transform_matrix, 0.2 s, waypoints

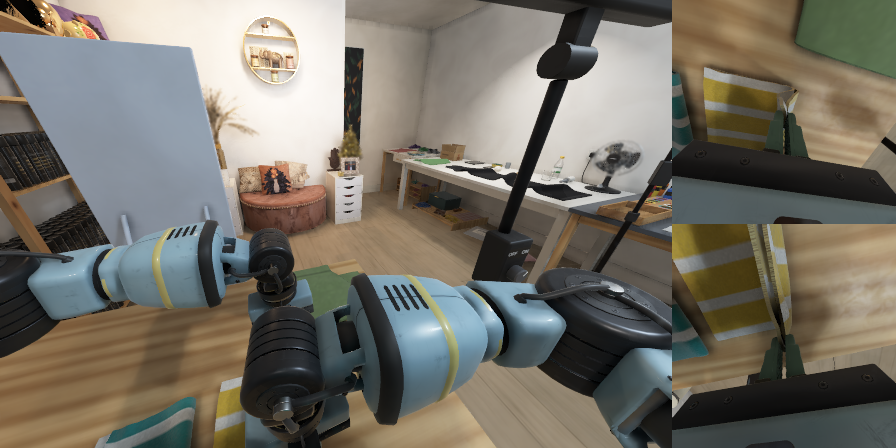R 350 61 402, 3 -5 -100, 44 -90 6, 7. L 521 139 401, 3 -4 -100, 43 -90 5, 4. Base. Head 6 26. Camera 214 9 817, 90 9 -44, 10 -100 0
right matrix: 0.897 0.441 0.029 0.350 0.442 -0.896 -0.048 0.061 0.005 0.056 -0.998 0.402; gripper: 0.007
left matrix: 0.904 0.427 0.030 0.521 0.428 -0.903 -0.043 0.139 0.009 0.052 -0.999 0.401; gripper: 0.004
base: 0.000 0.000 0.000
head: 0.099 0.452

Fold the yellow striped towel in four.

right matrix: 0.897 0.441 0.016 0.339 0.442 -0.897 -0.025 0.085 0.004 0.030 -1.000 0.392; gripper: 0.006
left matrix: 0.903 0.427 0.040 0.509 0.429 -0.901 -0.067 0.163 0.007 0.078 -0.997 0.391; gripper: 0.000
head: 0.101 0.452
